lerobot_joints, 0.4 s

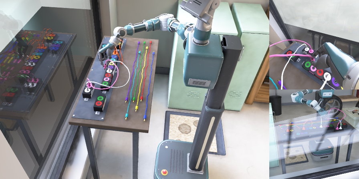R joints 61 59 -67 96 99 -42 21, 577 -134 159, -15 60 -79, 97 26 0, 0, tips 12 36 124, 17 58 126, 7 45 63, -10 43 56, -22 42 51. Torso joints 739. Base. Camera 197 1061 1120, 12 -72 -69, -99 -16 0
{"j1.pos": 60.8, "j2.pos": 59.2, "j3.pos": -66.5, "j4.pos": 96.0, "j5.pos": 98.7, "j6.pos": -42.4, "j7.pos": 21.4, "grip.pos": 0, "thumb_x.pos": 11.9, "thumb_y.pos": 36.4, "thumb_z.pos": 124.1, "index_x.pos": 16.9, "index_y.pos": 58.3, "index_z.pos": 125.6, "middle_x.pos": 6.5, "middle_y.pos": 45.0, "middle_z.pos": 62.7, "ring_x.pos": -10.0, "ring_y.pos": 42.7, "ring_z.pos": 55.7, "little_x.pos": -21.9, "little_y.pos": 41.8, "little_z.pos": 50.6, "t1.pos": 738.9, "forward.pos": 0.0, "left.pos": 0.0, "turn_left.pos": 0.0}

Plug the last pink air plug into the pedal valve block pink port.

{"j1.pos": 53.3, "j2.pos": 56.4, "j3.pos": -65.7, "j4.pos": 90.8, "j5.pos": 102.4, "j6.pos": -37.3, "j7.pos": 12.7, "grip.pos": 0, "thumb_x.pos": 18.5, "thumb_y.pos": 60.6, "thumb_z.pos": 114.2, "index_x.pos": 20.7, "index_y.pos": 33.8, "index_z.pos": 114.1, "middle_x.pos": 6.5, "middle_y.pos": 45.1, "middle_z.pos": 62.7, "ring_x.pos": -10.2, "ring_y.pos": 42.9, "ring_z.pos": 55.5, "little_x.pos": -21.4, "little_y.pos": 41.6, "little_z.pos": 50.7, "t1.pos": 739.1, "forward.pos": 0.0, "left.pos": 0.0, "turn_left.pos": 0.0}
